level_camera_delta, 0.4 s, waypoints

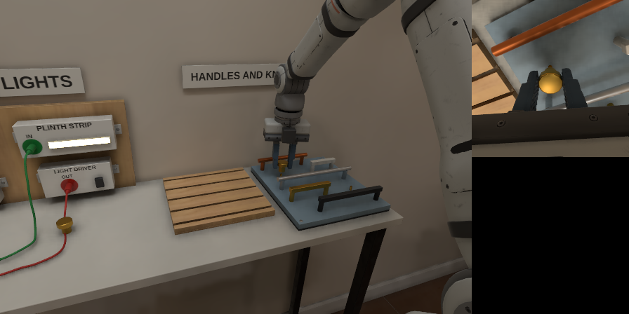R 136 351 696, 0 100 0, 100 0 2, 28. Camera 412, 1 43 90, 100 -3 0

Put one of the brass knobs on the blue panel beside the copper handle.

R500515500500500500492
